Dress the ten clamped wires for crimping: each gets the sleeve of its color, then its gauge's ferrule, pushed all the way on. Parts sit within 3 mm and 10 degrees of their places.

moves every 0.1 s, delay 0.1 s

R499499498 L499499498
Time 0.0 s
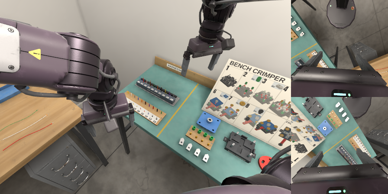C549 R550583362500600500405500468110e587499296 L474599308500600500405500468110e433487254 E482548

B501501497
B504503490
L499500499 B508507481
B512510471
B516513462
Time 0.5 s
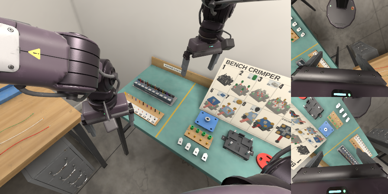C548 R549583362500600500405500468110e586499297 L474599308500600500405500468110e433487255 E482548

B520515453
B524518446
B527520439
B529521433
B530522428
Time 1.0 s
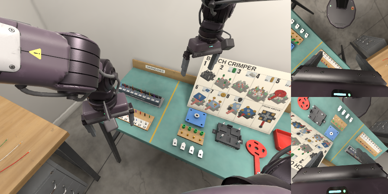C549 R550583362500600500405500468110e587499296 L474599308500600500405500468110e433487254 E482548

B532524424
B534525422
B535525421
B535525420
B534525421
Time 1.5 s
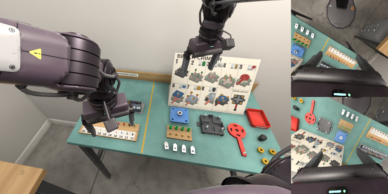C549 R550583362500600500405500468110e587499296 L474599308500600500405500468110e434487254 E482548

B533524423
B531523427
B529522431
B527520437
B524518444
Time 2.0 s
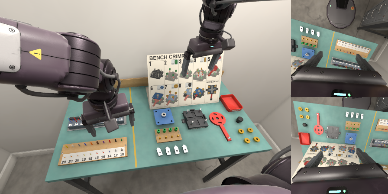C549 R550583362500600500405500468110e587499297 L474599308500600500405500468110e434487251 E482548

B521516451
B518514458
B514511467
B509508477
B505504487
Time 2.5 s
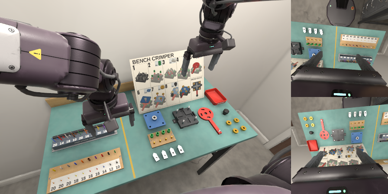C549 R550583362500600500405500468110e588499296 L474599308500600500405500468110e434486252 E482548

hold
hold
hold
hold
hold
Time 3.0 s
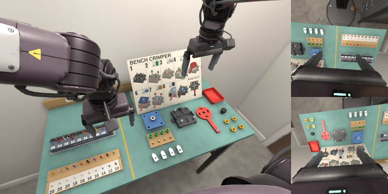C549 R550583362500600500405500468110e587499296 L474599308500600500405500468110e433487254 E482548

E504500
E522503
E552507
E586511
E613514
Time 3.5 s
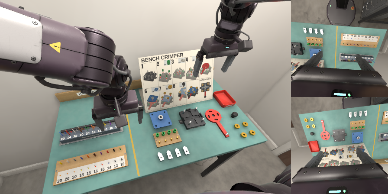C550 R572582351500600500401500485110e597499280 L488599312500600500401500485110e438486266 E492549

E630516
E631517
E618515
E591512
E555507
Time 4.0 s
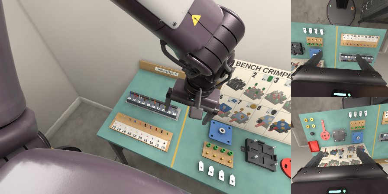C555 R630581285500600500413500549110e606498213 L539597305500600500413500549110e471485299 E530554

hold
hold
hold
hold
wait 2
L498500500500498500460
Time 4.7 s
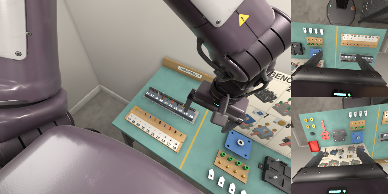C555 R634581273500600500417500556110e603497204 L545597301500600500417500556110e477485301 E535554

L497500501500496500460
L494502503500491500460
L490504506500486500500
L485507510500483500460
L481510514500482499460e489510523
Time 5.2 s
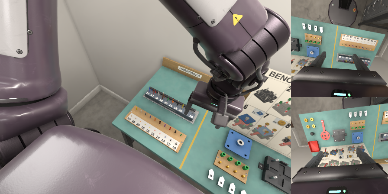C555 R634581273500600500417500556110e603497204 L543598303499600500411500545080e476485303 E535554

L477515517500481499460e488513527
L475518519500481500460e487516527
L473520520500481500460e486521531
L473523520500481500465e483527535
L473525520501481500500e482531534
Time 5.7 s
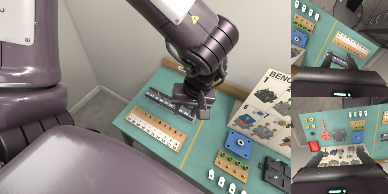C555 R634581273500600500417500556110e603497203 L532607312500600499401500511037e468493317 E535554

L473526520501481500500e480534532
L474525520500481500500e478535529
L474525520500482500500e476536525
L473525520501481500500e474538522
L474525519500481500500e475538517
